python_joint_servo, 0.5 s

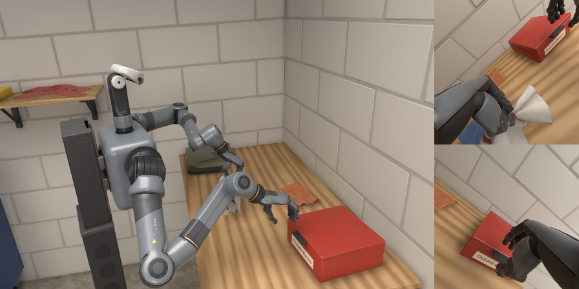R joints -18 43 9 141 16 -74 40, 465 -385 171, 25 -8 -97, 92 -28 26, 40, tips 17 19 123, 26 75 125, 6 75 125, -15 75 121. L joints 81 43 -78 128 56 -81 85, 442 -70 180, -13 4 -99, -93 34 14, 0, tips 15 -25 122, 23 -41 121, 6 -43 122, -13 -47 121. Torso joints 637. Base. Camera -120 -1192 844, 38 85 -37, 90 -43 -6
right.servo_j([-0.322, 0.749, 0.150, 2.469, 0.280, -1.295, 0.698])
right.gripper.move(0.040)
right.move_thumb(0.017, 0.019, 0.123)
right.move_index(0.026, 0.075, 0.125)
right.move_middle(0.006, 0.075, 0.125)
right.move_ring(-0.015, 0.075, 0.121)
left.servo_j([1.408, 0.750, -1.355, 2.241, 0.976, -1.414, 1.482])
left.gripper.move(0.000)
left.move_thumb(0.015, -0.025, 0.122)
left.move_index(0.023, -0.041, 0.121)
left.move_middle(0.006, -0.043, 0.122)
left.move_ring(-0.013, -0.047, 0.121)
torso.move(0.637)
base.move(0.000, 0.000, 0.000)

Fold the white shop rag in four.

right.servo_j([-0.322, 0.748, 0.149, 2.468, 0.279, -1.294, 0.698])
right.move_thumb(0.017, 0.018, 0.123)
right.move_index(0.026, 0.076, 0.125)
left.servo_j([1.395, 0.736, -1.384, 2.265, 0.996, -1.420, 1.514])
left.move_thumb(0.021, -0.060, 0.108)
left.move_index(0.022, -0.025, 0.111)
left.move_middle(0.006, -0.036, 0.118)
left.move_ring(-0.013, -0.047, 0.120)
